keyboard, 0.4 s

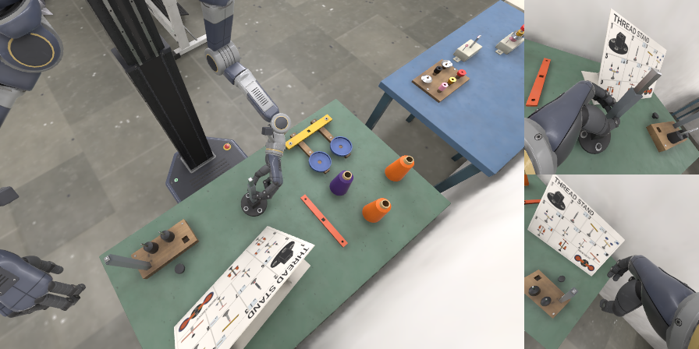R -398 547 11, 0 100 0, 78 0 -62, 48, tips 15 15 124, 24 78 125, 7 78 125, -10 40 66, -22 39 60. L -38 784 279, -73 42 -54, -61 -2 79, 13, tips 14 -32 124, 23 -59 125, 6 -60 125, -10 -42 56, -22 -42 51. Base. Camera 900, -1 92 40, 100 1 0

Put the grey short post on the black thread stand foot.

L> d1 f7 x13
